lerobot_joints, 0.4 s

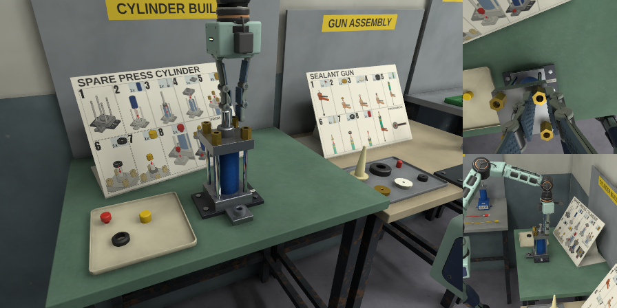R joints -61 54 -69 89 52 74 163, 538 177 204, -1 0 -100, 2 -100 0, 18. Torso joints 388. Base. Camera -9 458 400, 80 -40 -44, -45 -89 -1
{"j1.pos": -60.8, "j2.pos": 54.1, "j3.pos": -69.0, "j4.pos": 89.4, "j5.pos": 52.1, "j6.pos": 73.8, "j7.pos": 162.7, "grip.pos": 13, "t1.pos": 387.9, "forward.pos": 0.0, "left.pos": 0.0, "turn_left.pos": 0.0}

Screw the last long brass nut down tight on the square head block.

{"j1.pos": -60.7, "j2.pos": 54.1, "j3.pos": -68.9, "j4.pos": 89.2, "j5.pos": 52.0, "j6.pos": 73.8, "j7.pos": 162.8, "grip.pos": 24, "t1.pos": 387.9, "forward.pos": -0.1, "left.pos": 0.0, "turn_left.pos": 0.0}
